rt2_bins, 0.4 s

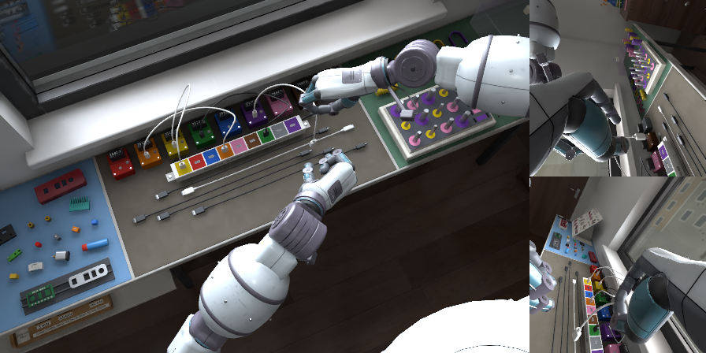R 628 -172 270, 16 31 -94, 41 84 34, 0, tips 24 49 134, 28 65 136, 9 56 79. L 516 -135 237, 75 -8 -66, -3 99 -15, 14, tips 21 -34 153, 23 -82 155, 8 -55 93. Base. Camera 148 151 1299, 34 -14 -93, -39 -92 0

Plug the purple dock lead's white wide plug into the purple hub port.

0 123 129 128 129 128 123 255 128 128 128 128 128 128 128 128 128 128 128 128 128 128 128 224 128 128 128 128 128 128 128 128 128 128 128 128
